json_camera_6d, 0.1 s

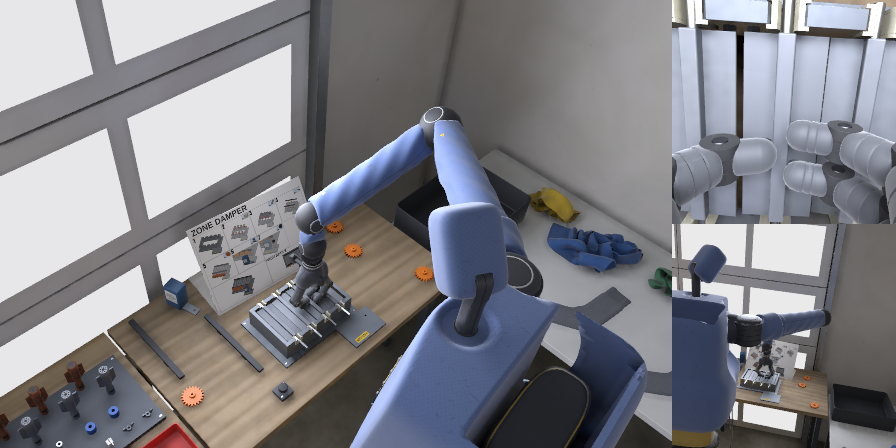R -80 236 2073, -6 67 74, 71 -49 50, 5, tips 0 -17 159, 15 11 161, -15 11 160. Base. Camera 1736, 5 -69 -72
{"arm": {"position": [-0.080, 0.236, 2.073], "rotation": [-0.699, -0.557, 0.448, 0.712, -0.492, 0.500], "gripper": 0.005, "thumb": [0.000, -0.017, 0.159], "index": [0.015, 0.011, 0.161], "middle": [-0.015, 0.011, 0.160]}, "base": [0.000, 0.000, 0.000]}

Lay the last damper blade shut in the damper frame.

{"arm": {"position": [-0.083, 0.230, 2.065], "rotation": [-0.699, -0.558, 0.447, 0.712, -0.492, 0.500], "gripper": 0.012, "thumb": [0.000, -0.021, 0.159], "index": [0.015, 0.016, 0.161], "middle": [-0.015, 0.016, 0.160]}, "base": [0.000, 0.000, 0.000]}
